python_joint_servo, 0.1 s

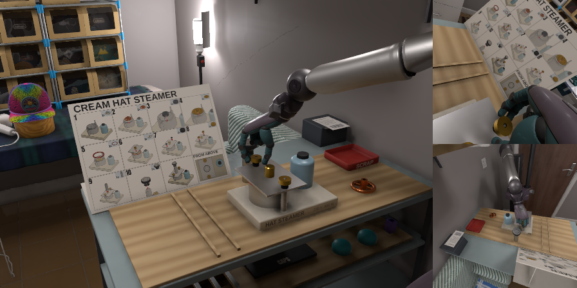R joints 22 27 38 90 -8 34 -15, 605 112 125, -2 -1 -100, 88 47 -2, 31, tips 16 24 124, 24 70 125, 6 70 125, -10 40 66, -21 39 60. Torso joints 592. Base. Camera -161 690 586, 79 -47 -40, -52 -85 -2
arm.servo_j([0.389, 0.469, 0.666, 1.570, -0.136, 0.598, -0.266])
arm.gripper.move(0.031)
arm.move_thumb(0.016, 0.024, 0.124)
arm.move_index(0.024, 0.070, 0.125)
arm.move_middle(0.006, 0.070, 0.125)
arm.move_ring(-0.010, 0.040, 0.066)
arm.move_little(-0.021, 0.039, 0.060)
torso.move(0.592)
base.move(0.000, 0.000, 0.000)

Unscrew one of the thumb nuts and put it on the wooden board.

arm.servo_j([-0.002, 0.365, 0.268, 1.625, -0.397, 0.560, 0.465])
arm.move_thumb(0.015, 0.024, 0.124)
arm.move_little(-0.021, 0.039, 0.059)
